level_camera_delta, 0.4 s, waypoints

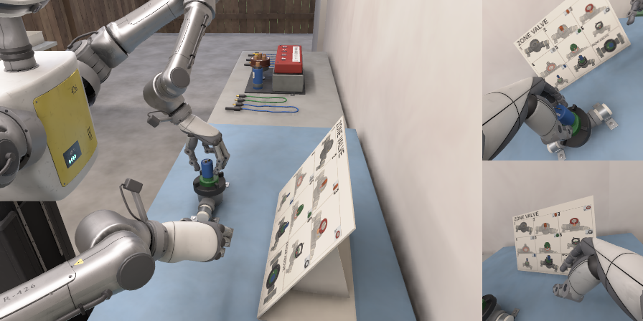R -67 486 528, 14 65 75, 98 0 -19, 16, tips 15 28 134, 17 74 135, 7 47 80, -11 44 71. L -105 516 814, -1 100 -3, -99 -1 16, 38, tips 14 -24 134, 26 -77 135, 6 -78 135, -11 -44 71. Base. Camera 637, -1 52 85, 100 2 0

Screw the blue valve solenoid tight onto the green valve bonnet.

R500500499t500501500i500499500m500500500r500500500 L500500498501390500499t500500500i500500500m500500500r500500499 B500500500
